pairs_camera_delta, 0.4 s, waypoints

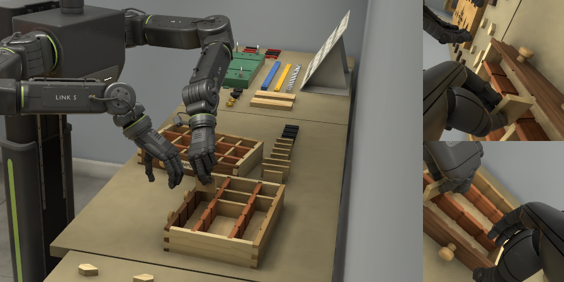R -105 82 1341, -4 92 38, 97 13 -21, 39, tips 13 14 104, 18 65 106, 3 65 105, -10 65 103, -23 67 91. L -11 88 1436, 32 91 25, 30 -34 89, 3, tips 13 -29 104, 21 -44 106, 5 -46 105, -9 -36 47, -18 -35 43. Base. Camera 720, 4 -93 -38

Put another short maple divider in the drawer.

R: position x=+0 y=+0 z=+0 grip=-1 thumb thumb_x=+0 thumb_y=+0 thumb_z=+0 index index_x=+0 index_y=+0 index_z=+0 middle middle_x=+0 middle_y=-1 middle_z=+0 ring ring_x=+0 ring_y=+0 ring_z=+0 | L: position x=+0 y=+2 z=+0 rotation rx=-1.6 ry=-5.7 rz=-0.6 grip=-3 thumb thumb_x=+4 thumb_y=-16 thumb_z=-6 index index_x=-3 index_y=+9 index_z=-4 middle middle_x=-1 middle_y=+7 middle_z=-3 ring ring_x=+0 ring_y=+0 ring_z=+0 little little_x=+1 little_y=+1 little_z=+1 | base forward=+0 left=+0 turn_left=+0.0
